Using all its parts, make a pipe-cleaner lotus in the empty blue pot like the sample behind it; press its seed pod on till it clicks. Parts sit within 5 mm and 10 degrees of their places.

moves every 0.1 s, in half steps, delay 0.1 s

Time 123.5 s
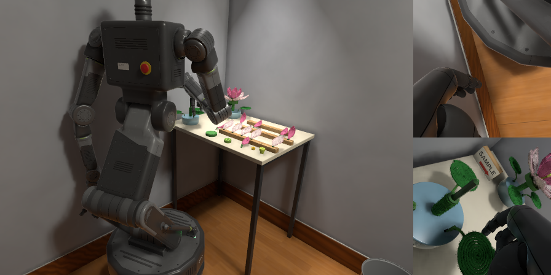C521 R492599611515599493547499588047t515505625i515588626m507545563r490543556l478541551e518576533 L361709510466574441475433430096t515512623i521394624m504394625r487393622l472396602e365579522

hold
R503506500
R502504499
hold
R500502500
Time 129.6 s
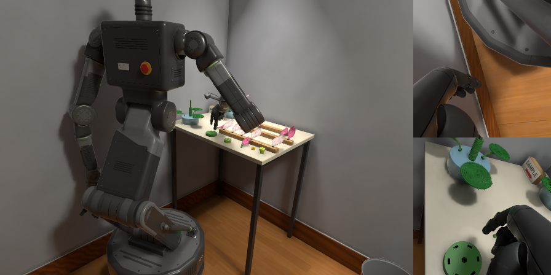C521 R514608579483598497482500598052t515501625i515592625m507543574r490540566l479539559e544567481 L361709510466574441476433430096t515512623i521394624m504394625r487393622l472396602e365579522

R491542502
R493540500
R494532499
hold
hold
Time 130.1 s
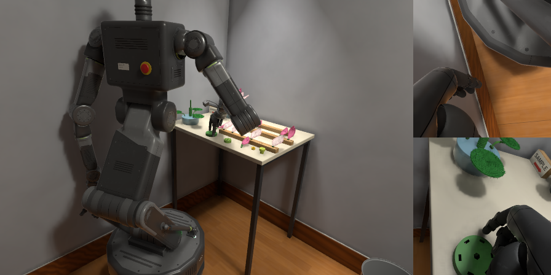C521 R512618578483598497482500598052t515501625i515592625m507543574r490540566l479539559e540569481 L361709510466574441476433430096t515512623i521394624m504394625r487393622l472396602e365579522

R500500503
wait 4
R500498503
hold
hold
hold
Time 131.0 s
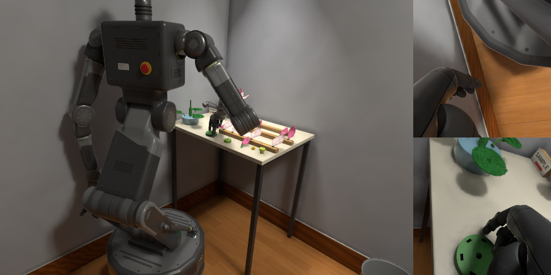C521 R512618579483598497482500598052t515501625i515592625m507543574r490540566l479539559e540569481 L361709510466574441476433430096t515512623i521394624m504394625r487393622l472396602e365579522

Rt500504500i500495500
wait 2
Rt500504500i500495500
Rt500504500i500495500
hold
Rt500503500i500495500
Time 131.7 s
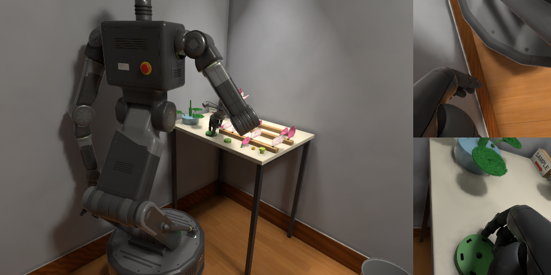C521 R512618579483598497482500598041t515507625i515584625m507543574r490540566l479539559e540569481 L361709510466574441476433430096t515512623i521394624m504394625r487393622l472396602e365579522

Rt500502500i500497500
Rt500506500i500493500m500500498r500501498l500501499
Rt500511499i501489499m500500497r500500497l501500497
R500488503500498500500m500500497
R498468504t500512499i501488499m500500497r500500497l501500497
R494444515500496500500t501513500m500500497r500500497l501500497
R483428530500492500500m500500497e510504540
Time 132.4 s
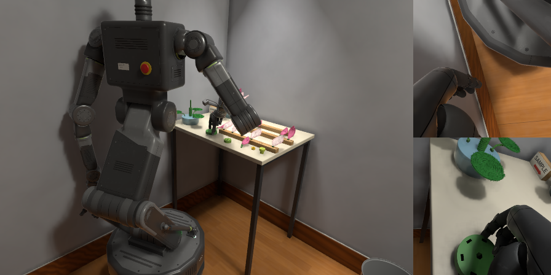C521 R512615579483598497481500598039t515508624i515582625m507543570r490540563l479539556e541569481 L361709510466574441476433430096t515512623i521394624m504394625r487393622l472396602e365579522

R472420549500486500500m500500497r500500497l500500498
R460420563500484500500
R454424572498482501500m500500497r500501497l500500498
R449428579498480501500
R450436580500480500500m500500497r500501498l500501498
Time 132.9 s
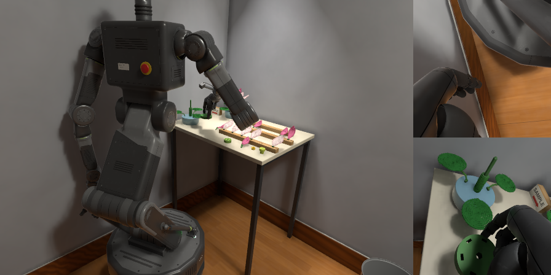C521 R503595593483598495469500595039t515508625i515582625m507543566r490540559l479539553e543571499 L361709510466574441476433430096t515512623i521394624m504394625r487393622l472396602e365579522

R448438584500480500500
R447442585500480500500
R445446587500480500500t500512499i501488499m500501499r500501499l500501499
R447452585501482502500
R448456584501484502500
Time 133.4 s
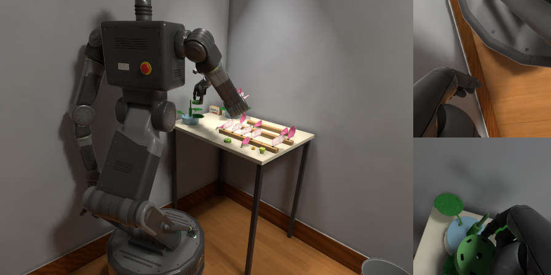C521 R490581614485598491452500588040t515508625i515582625m507544563r490541557l478541551e538568530 L361709510466574441476433430096t515512623i521394624m504394625r487393622l472396602e365579522

R452466576500488500500m500501499r499501499l500501500
R461480562500490500500
R474500542e488478537
R488518524e503488510
R497522510e506498498
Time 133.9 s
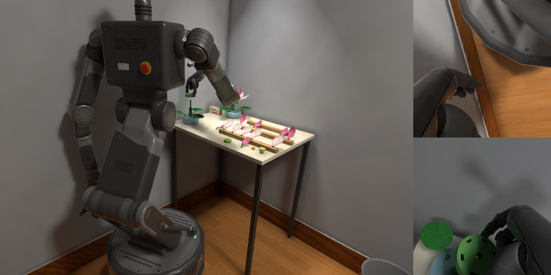C521 R480576629486598490444501583040t515508624i515582625m507545562r490542556l478542551e530560550 L361709510466574441475433430096t515512623i521394624m504394625r487393622l472396602e365579522

hold
R503504500
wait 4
R503500500
hold
R503500500
hold
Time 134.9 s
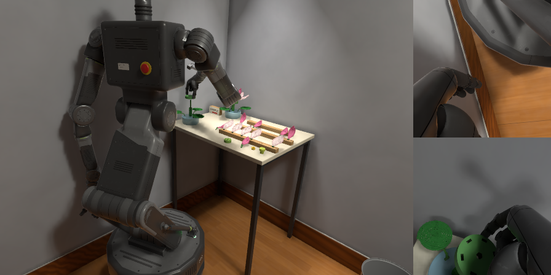C521 R480579629485598490445500583040t515508624i515582625m507545562r490542556l478542551e531560550 L361709510466574441475433430096t515512623i521394624m504394625r487393622l472396602e365579522

hold
R503508500
R503516500502500499500
R503520500
R503516500
R504518502
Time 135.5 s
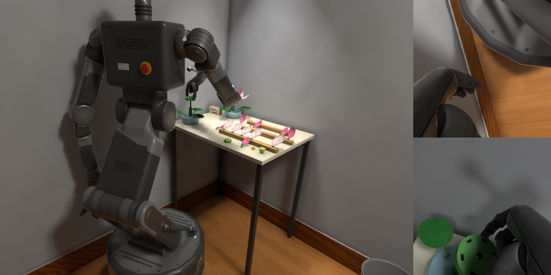C521 R480581629486599491445500583040t515508624i515582625m507545562r490542556l478542551e531561549 L361709510466574441475433430096t515512623i521394624m504394625r487393622l472396602e365579522

R504526502
R501538502
R501546502
R501542502
R503532500
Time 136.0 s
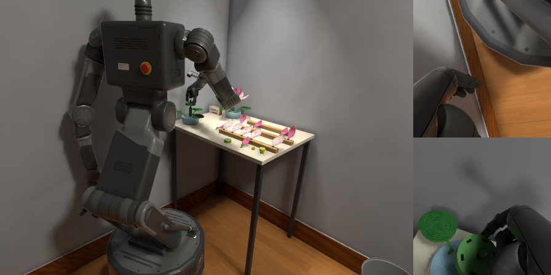C521 R480590629486599491445500583040t515508624i515582625m507545562r490542556l478542551e530563546 L361709510466574441475433430096t515512623i521394624m504394625r487393622l472396602e365579522

R500518500
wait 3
Rt500506500i500494500
Rt501500500i500499500
Rt500499500i500501500
Rt500498500i500502500
Rt500498500i500502500
Rt500497500i500503500
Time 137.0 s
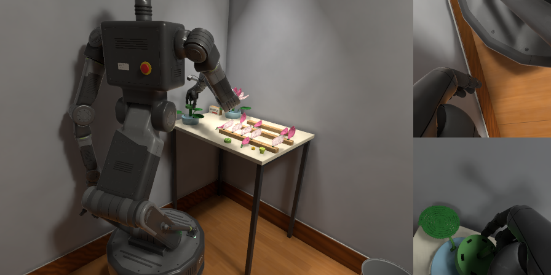C521 R480593629486599491445500583043t515506624i515584625m507545562r490542556l478542551e529565545 L361709510466574441475433430096t515512623i521394624m504394625r487393622l472396602e365579522

Rt500497500i500503500m500500501r500500501
Rt500499500i500503500m500499505r500498503l500500503
R504492502i500502500m500499506r500498506l501498505
R504478502t500501500m500500506r500499504l500499503
R501464502m500500506r500500503l501498505
R500454500m500500505r500500502
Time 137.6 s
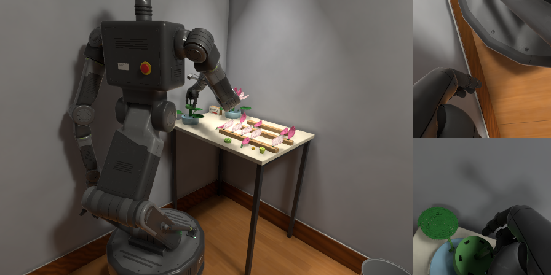C521 R480590629486599491445500583047t515504624i515588625m507544569r490541561l478540555e530564545 L361709510466574441475433430096t515512623i521394624m504394625r487393622l472396602e365579522

R501454502m500499504
R504460502r500500502l500500502
R501474502m500500502r500500502
Rr500500502
R501496502r500500502
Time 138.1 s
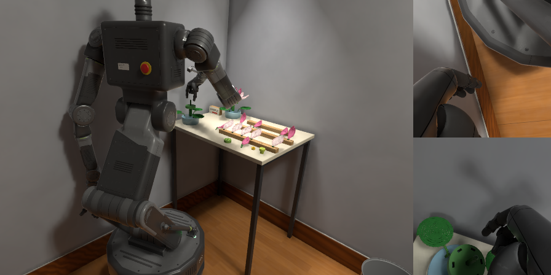C521 R480581629486599491445500583046t515504624i515588625m507544574r490540564l478539559e531561548 L361709510466574441475433430096t515512623i521394624m504394625r487393622l472396602e365579522

hold
hold
R505492484t500503500i500498500
R512484463t500505500i500495500
R527478442t500505500
R539480428t500505500i500495500
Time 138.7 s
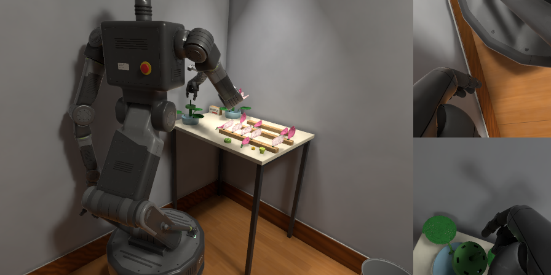C521 R481579625486599491445500583042t515508624i515585625m507544575r490540566l478539559e533562546 L361709510466574441475433430096t515512623i521394624m504394625r487393622l472396602e365579522

R554486419498502501500t500504500i500496500
R565494416t500501500i500498500
R573502417498504501500t500505500i500494500m500500498r500500499l501500499
R574508419t500499500i500499500m499500500r501500500l501500500
R577512419498504501500t500504500i500495500m500500499
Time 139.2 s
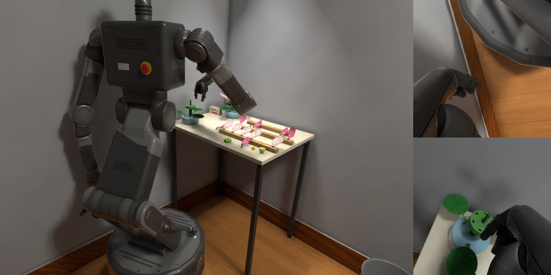C521 R496577604485599492447499585034t515513624i515579625m507544574r490540565l479539559e545563528 L361709510466574441476433430096t515512623i521394624m504394625r487393622l472396602e365579522

R578516424t500499500i500502500m500500501r500500501
R577520427497504500500t500501500e538478394
R576524428e532472393
R576530428499504498500e527464390
R576536428499504498500e524456389
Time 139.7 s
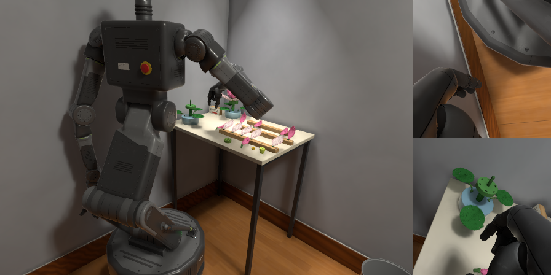C521 R515582584485599492449499586033t515513624i515580625m506544574r490540566l479539559e556559501 L361709510466574441476433430096t515512623i521394624m504394625r487393622l472396602e365579522

R573540427498504501500e518452394
R569544428498502501500
R561552429
R552558433
R537564440
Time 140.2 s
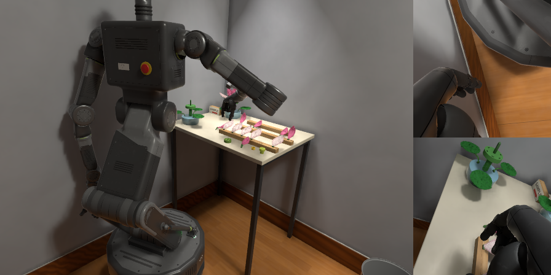C521 R532593565485598492451499587034t515513624i515580625m506544574r490540566l479539559e560547475 L361709510466574441476433430096t515512623i521394624m504394625r487393622l472396602e365579522

R520564450
R504556465
R496544481
R495526494
hold
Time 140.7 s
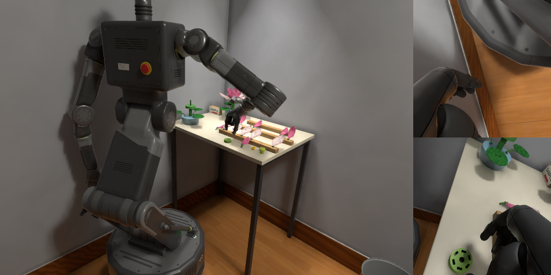C521 R536607555485598492451500587034t515513624i515580625m506544574r490540566l479539559e556545465 L361709510466574441476433430096t515512623i521394624m504394625r487393622l472396602e365579522

hold
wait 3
R495496504
hold
hold
hold
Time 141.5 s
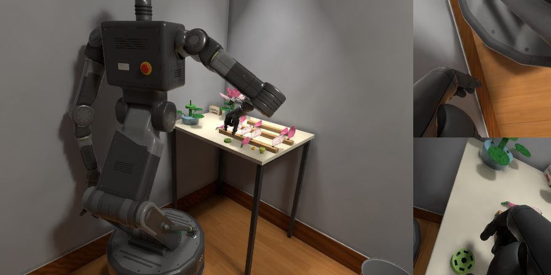C521 R535607555485598492451500587034t515513624i515580625m506544574r490540566l479539559e555545465 L361709510466574441476433430096t515512623i521394624m504394625r487393622l472396602e365579522

R497512502500502500500
R496526501
R493540500
R492544499500502500500
R492540499
R494530499
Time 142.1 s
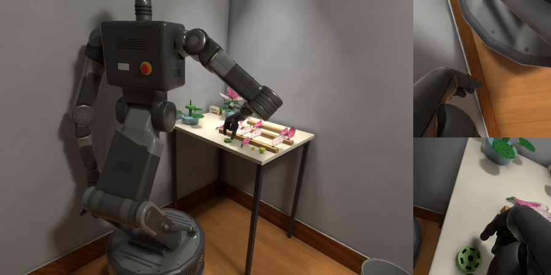C521 R534614555484598492452500588034t515513624i515580625m506544574r490540566l479539559e553549465 L361709510466574441476433430096t515512623i521394624m504394625r487393622l472396602e365579522

R498516501
R498506501
hold
hold
Rt500505500i500495500
hold
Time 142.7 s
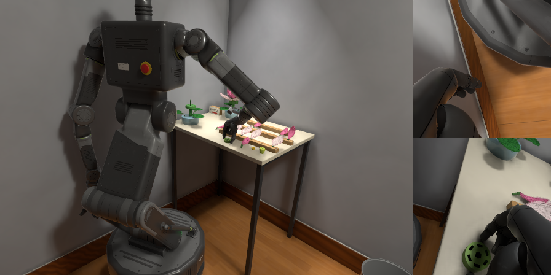C521 R533619555484598492453500588034t515513624i515580625m506544574r490540566l479539559e551551465 L361709510466574441476433430096t515512623i521394624m504394625r487393622l472396602e365579522

Rt500505500i500495500
Rt500504500i500494500
Rt500504500i500494500
Rt500504500i500494500
Rt500504500i500494500
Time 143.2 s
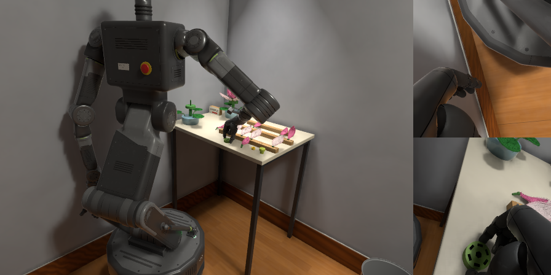C521 R533619555484598492453500588023t515520624i515572626m506544574r490540566l479539559e551551465 L361709510466574441476433430096t515512623i521394624m504394625r487393622l472396602e365579522

Ri500496499m500500499r500500499
Rt500507499i501492498m500500497r500500497l500500498
Rt501512498i502488497
R500490503i502489497m500500497r500500497l501500497
R498472504499498498500t501513497i502488497m500500497r500500497
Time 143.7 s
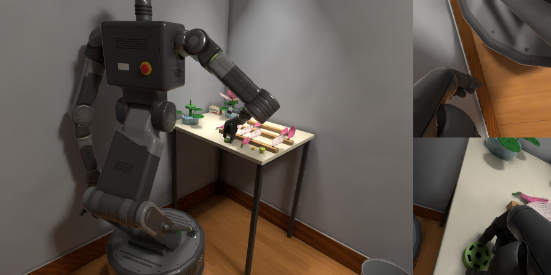C521 R533618555484598492453500588021t515521625i515570625m507544572r490540564l479539558e551551465 L361709510466574441476433430096t515512623i521394624m504394625r487393622l472396602e365579522

R491452514499496498500m500500497l501500498
R478438531500494500500i501488498m500500497r500500497l500500498
R466432551500492500500
R455434567500490500500m500500497r500500497l500500498e510528560
R449440576500488500500e503540578
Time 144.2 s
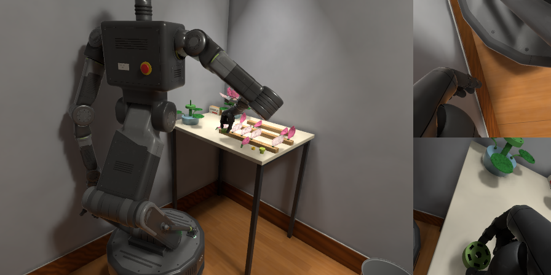C521 R528605561486599491448500586021t515521624i515570626m507544568r490540560l479540555e555549469 L361709510466574441476433430096t515512623i521394624m504394625r487393622l472396602e365579522

R446446581501488502500m500500497r500501497l500501498
R444448582500486500500
R441452582498486501500m500501497l500501498
R443454583500486500500
R443458583501486502500r499501499l500501499
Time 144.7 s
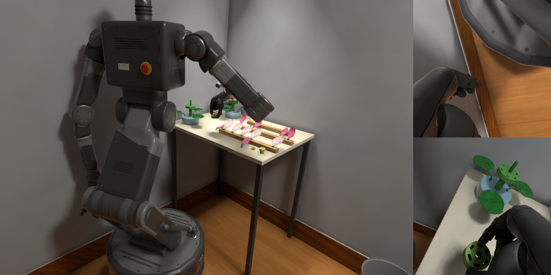C521 R515592581486598489439500579021t515521624i515570626m507545564r490541557l479541552e555559493 L361709510466574441476433430096t515512623i521394624m504394625r487393622l472396602e365579522

R441460585501484502500
R441462585500484500500
R441464585500486500500r500502499
R442464586500486500500
R441466587500486500500
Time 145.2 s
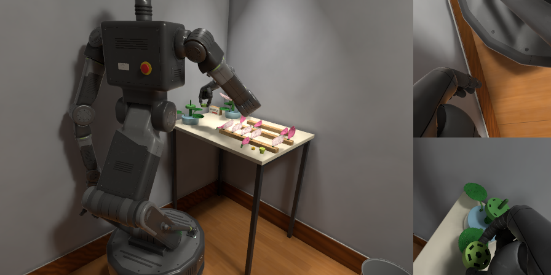C521 R500583602488598487429500570021t515521624i515570626m507545563r490542556l478542551e548563522 L361709510466574441476433430096t515512623i521394624m504394625r487393622l472396602e365579522

R441468587503486500500
R441474585503488500500
R444476582501490502500
R451484572500492500500
R460494560500494500500
